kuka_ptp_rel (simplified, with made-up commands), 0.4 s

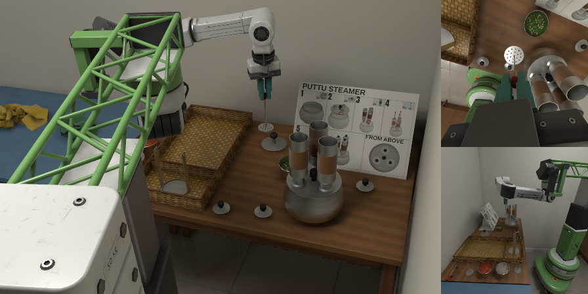R joints -18 95 80 108 -98 -98 -107, 663 -245 380, 0 0 -100, 28 -96 0, 12. Torso joints 475. Base. Camera -796 -369 1249, 79 15 -59, 13 -99 -8

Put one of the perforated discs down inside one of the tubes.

PTP_REL {A1 11.81, A2 5.70, A3 -2.00, A4 -8.11, A5 -4.84, A6 -2.00, A7 -4.97}
GRIP(0.0)
